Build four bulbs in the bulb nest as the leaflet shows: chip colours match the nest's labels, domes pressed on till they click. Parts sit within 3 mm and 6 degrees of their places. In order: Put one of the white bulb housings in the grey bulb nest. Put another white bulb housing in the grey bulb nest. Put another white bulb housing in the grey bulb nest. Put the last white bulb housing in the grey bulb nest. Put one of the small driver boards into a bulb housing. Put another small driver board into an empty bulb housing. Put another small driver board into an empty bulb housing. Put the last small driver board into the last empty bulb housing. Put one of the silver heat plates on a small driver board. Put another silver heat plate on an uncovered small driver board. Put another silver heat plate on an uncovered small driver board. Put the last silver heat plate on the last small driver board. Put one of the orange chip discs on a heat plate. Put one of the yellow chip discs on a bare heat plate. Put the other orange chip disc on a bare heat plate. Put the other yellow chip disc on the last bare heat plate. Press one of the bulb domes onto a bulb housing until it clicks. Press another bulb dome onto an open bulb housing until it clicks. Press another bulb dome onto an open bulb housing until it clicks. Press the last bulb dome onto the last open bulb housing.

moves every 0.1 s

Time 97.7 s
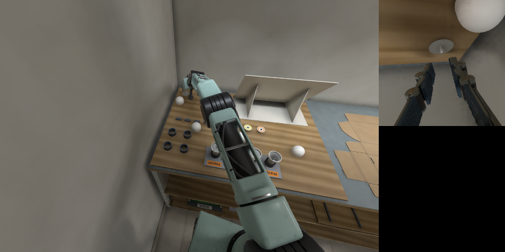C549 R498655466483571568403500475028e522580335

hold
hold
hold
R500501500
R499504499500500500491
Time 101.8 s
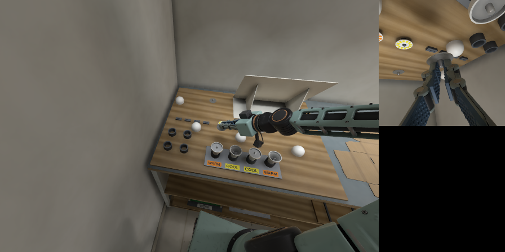C549 R544636367453570554425501433008e608531272

R526502451499493501500e520508447
R524504453500493501500
R520506461500494501500
R517507469499496501500
R513507478499497501500
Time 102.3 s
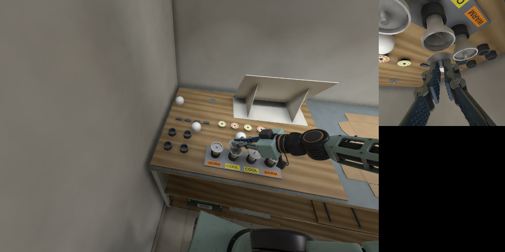C549 R554638346447569549432501426008e616536247

R508506486
R504504493499499500500
hold
R501500501
hold
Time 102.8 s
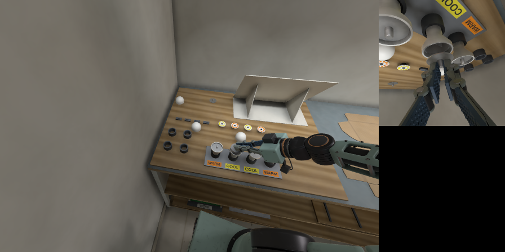C549 R556640342446569548434500425008e617538243

hold
hold
R501503500
R502506499
R501507499
R501507499
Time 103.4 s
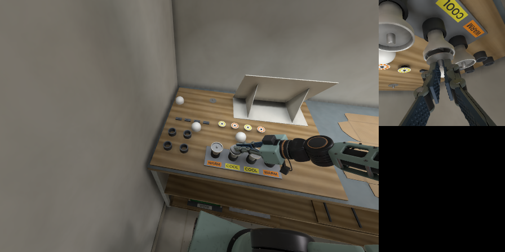C549 R556642342446569548434500425008e617539243

R500507500
R500508500
R500506500
R500504500
hold
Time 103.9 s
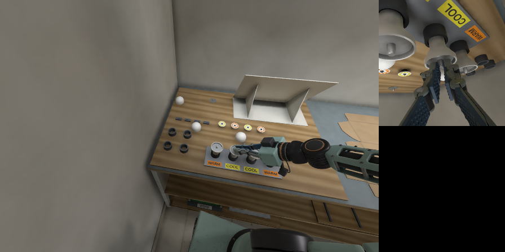C549 R556645342446569548434500425008e619541245

hold
hold
R500500500500500500506
hold
hold
hold
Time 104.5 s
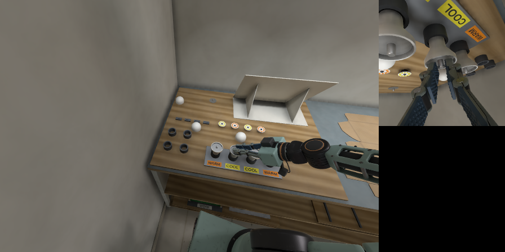C549 R556645342446569548434500425014e619541245

R500497500
R500491500
R499488507499502500513
R497490519498504499500
R495495533497506498500
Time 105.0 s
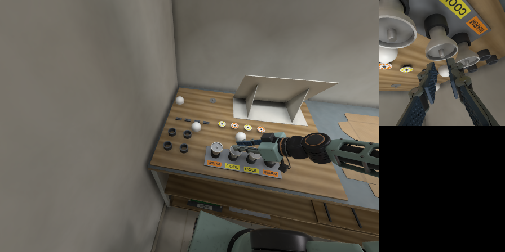C549 R556641346448570548431499427026e616537248

R494499545496509498500
R493502550496511498500
R493503551496511498500
R493505552496511497500
R494506552496511497500
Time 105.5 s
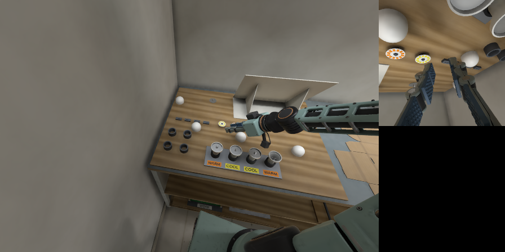C549 R553642369458575551420497440027e603529277

R494507552496511497500
R494507552496512497500
R493507552496512497500
R493508552496511497500
R494508552496511497500
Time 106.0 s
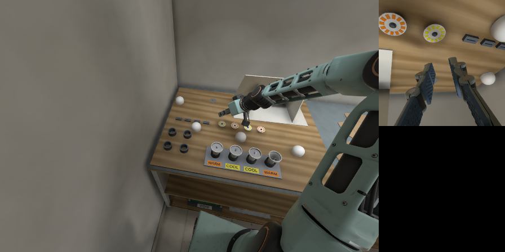C549 R548646401473582551409496459027e580528303

R495509551495512497500
R495509552496512497500
R494510552496511497500
R494510551496511497500
R494510550496511496500
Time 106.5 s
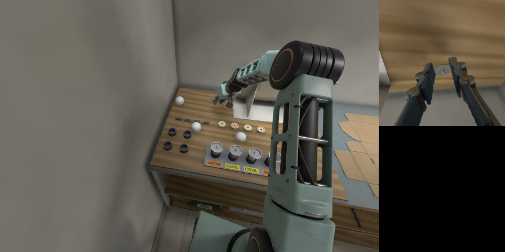C549 R545650430486587548402497479027e554541323

R495510546497510496500
R497510538497509497500
R499508528498507498500
R499506519499505499500
R500504511
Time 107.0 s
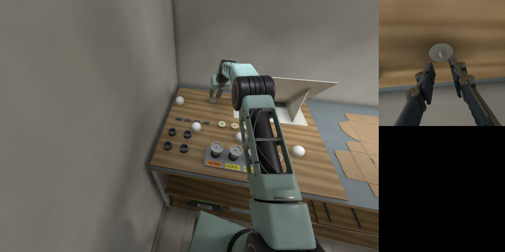C549 R542654448496590544400500492027e541565334

hold
R502501501
hold
hold
hold
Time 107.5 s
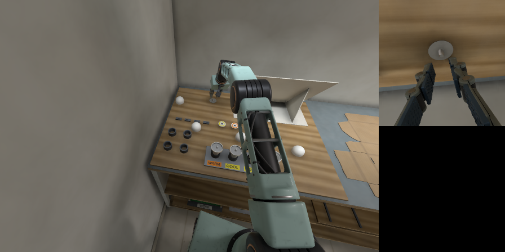C549 R542655450497590544400500493027e541567335

R498506500500500500492
R497512500
R498515500
R500512500
R500509500
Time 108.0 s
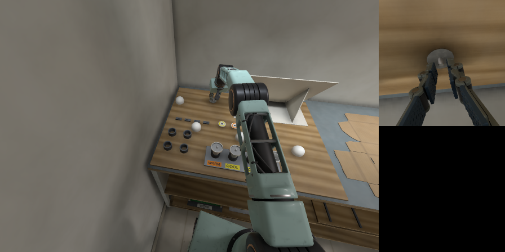C549 R542660450497590544400500493019e541570336

R500506500
hold
hold
R500500500500500500487
hold
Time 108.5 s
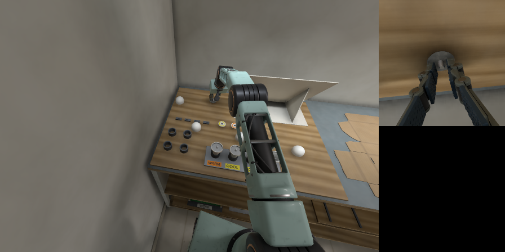C549 R542662450497590544400500493015e541571336

hold
hold
hold
hold
R500494499500500500497
R500489497
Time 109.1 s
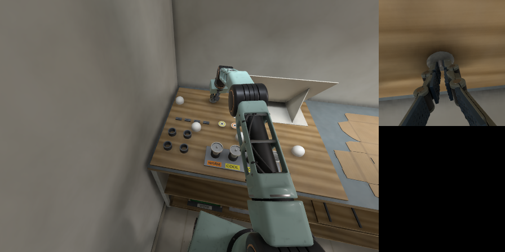C549 R542661449497590544400500493008e541570335

R500485487
R500484475500498499500
R502481463500497499500
R505482454500497500500
R508484451499497500500
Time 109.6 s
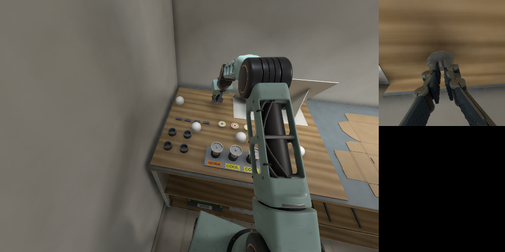C549 R543652434496589545400501490008e543545327

R509485450499497500500
R511486451499497500500
R514487450498497501500
R517488451498497501500
R518489452499497500500
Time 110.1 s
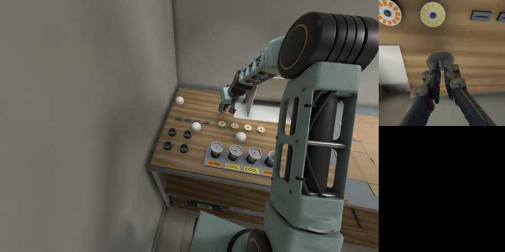C549 R549644407493589545401500485008e552524310

R520490452499497500500
R522490453498497500500
R524491455498497501500
R525492455499497501500
R528493456499497500500
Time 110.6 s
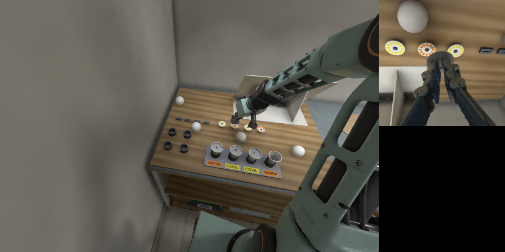C549 R561639381491589544402500479008e564512290

R529494457499497500500e519489466
R530495458499497501500e520491465
R532496458499497501500e520494465
R534498459500497501500e519496466
R534499460500497500500e518497467
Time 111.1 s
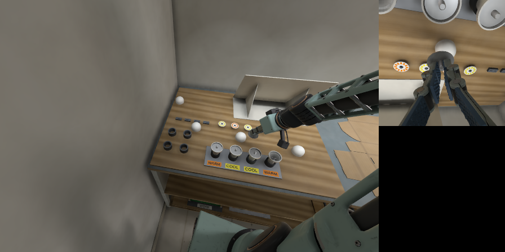C549 R578636357489590543404500474008e574507271

R534501461499497500500e517499470
R533504462499497500500e515501473
R527506468500497500500e513503478
R520507475
R514507482499499500500
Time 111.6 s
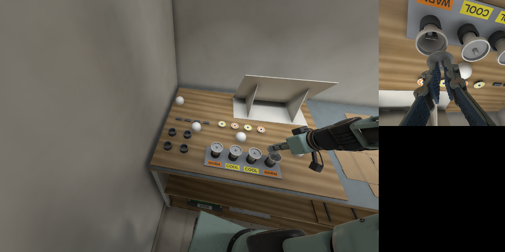C549 R594638338487590543405501469008e583508257

R509505488
R504503495
hold
R500500500
R500499500500500500500
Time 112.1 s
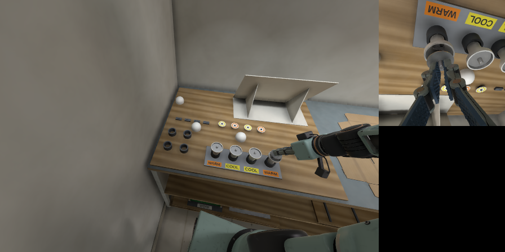C549 R596640335486590542405500468008e584509255

hold
R500501500
R500503499
R500505498
R501506499
